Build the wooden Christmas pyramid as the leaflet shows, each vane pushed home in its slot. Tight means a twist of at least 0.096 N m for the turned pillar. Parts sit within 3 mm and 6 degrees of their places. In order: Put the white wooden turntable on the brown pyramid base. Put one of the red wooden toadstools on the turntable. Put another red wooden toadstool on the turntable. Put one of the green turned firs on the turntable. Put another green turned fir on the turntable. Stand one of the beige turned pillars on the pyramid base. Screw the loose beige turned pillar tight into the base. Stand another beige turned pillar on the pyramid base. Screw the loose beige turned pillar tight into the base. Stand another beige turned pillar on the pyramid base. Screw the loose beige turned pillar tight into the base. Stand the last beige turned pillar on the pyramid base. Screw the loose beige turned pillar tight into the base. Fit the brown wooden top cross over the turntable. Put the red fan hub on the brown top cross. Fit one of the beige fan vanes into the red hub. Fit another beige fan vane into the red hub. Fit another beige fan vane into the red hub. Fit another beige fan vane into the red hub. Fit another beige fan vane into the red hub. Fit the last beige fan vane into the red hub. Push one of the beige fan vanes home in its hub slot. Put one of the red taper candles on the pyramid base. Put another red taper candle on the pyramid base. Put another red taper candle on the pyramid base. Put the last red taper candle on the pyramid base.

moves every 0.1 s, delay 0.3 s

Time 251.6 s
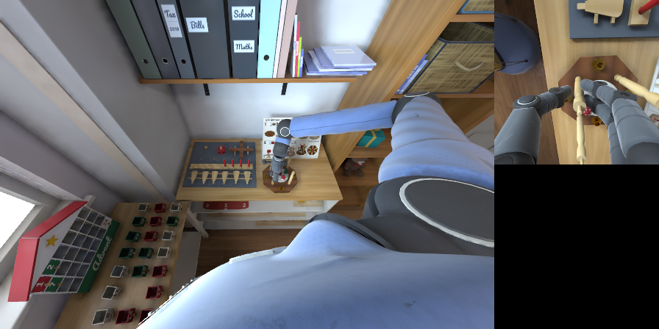C554 R543715384499600500509500600014t500481677i515516678m485519678e637582361 E477553

R501498500500452500500e499493503
R500498500500451500500
R500499500500450500500
R501499499500450500500
R501499499500450500500e498494503
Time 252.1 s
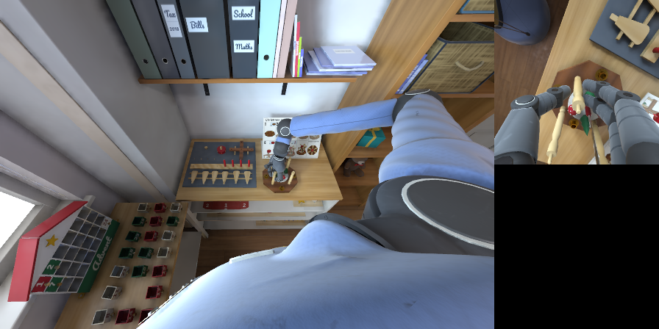C554 R544715384499600499454500589019t500478677i515520678m485520678e637581361 E477553

R500498500500450500500
R499498501500451500500
R500498500500451500500
R500499500500450500500e496494504
R500498500500450500500
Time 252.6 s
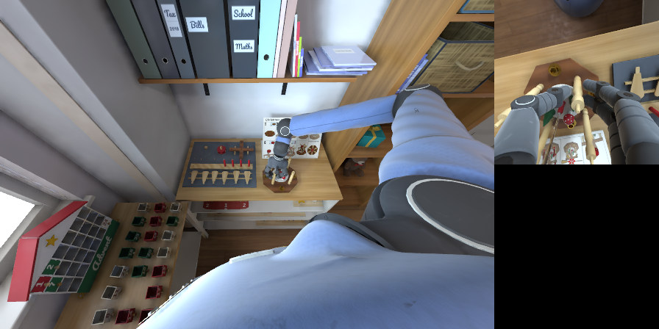C554 R544715385500600499402500518020t500478677i515520678m485520678e636578363 E477553

R498498501500450500500
R499498500500450499500
R498498500500451500500e496495504
R498499499500451500500
R498499499500450500500
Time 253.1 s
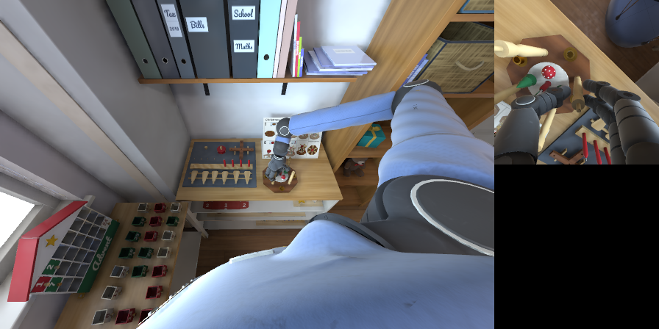C554 R544715386500600499426500433020t500478677i515520678m485520678e634575364 E477553

R498498498500450500500e497494503
R498498499500450500500
R498498498500451500500
R499498498500451500500e499494502
R499498498500450500500
